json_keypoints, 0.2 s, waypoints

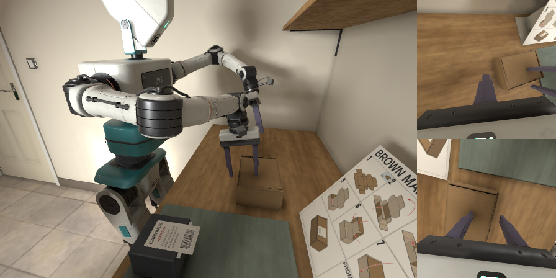R 485 -63 84, 15 1 -99, -98 -14 -15, 78. L 528 175 159, 31 -29 -90, -4 -95 29, 0. Base. Camera 540 -683 493, -26 87 -41, 96 28 -1
{"right": {"points": [467.3, -64.8, 202.5, 533.3, -56.6, 91.2, 437.3, -70.3, 76.5]}, "left": {"points": [490.5, 209.9, 267.6, 527.5, 165.1, 162.1, 528.4, 184.2, 156.2]}, "base": [0.0, 0.0, 0.000]}

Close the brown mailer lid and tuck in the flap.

{"right": {"points": [468.2, -65.5, 219.7, 530.9, -57.6, 107.3, 438.6, -70.7, 94.4]}, "left": {"points": [490.9, 209.9, 267.3, 527.7, 165.1, 161.7, 528.6, 184.4, 155.8]}, "base": [-0.1, 0.0, 0.000]}
